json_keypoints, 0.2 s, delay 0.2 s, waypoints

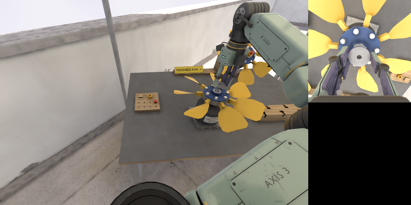R 683 -338 244, 0 0 -100, -26 97 0, 45. Base. Camera 238 -6 559, 72 -5 -69, -7 -100 0
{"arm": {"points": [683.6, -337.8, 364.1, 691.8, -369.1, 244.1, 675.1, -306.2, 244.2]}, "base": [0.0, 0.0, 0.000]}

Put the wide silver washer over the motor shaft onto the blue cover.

{"arm": {"points": [683.7, -337.8, 354.1, 690.6, -364.8, 234.1, 676.2, -310.5, 234.2]}, "base": [0.2, -0.5, 0.000]}
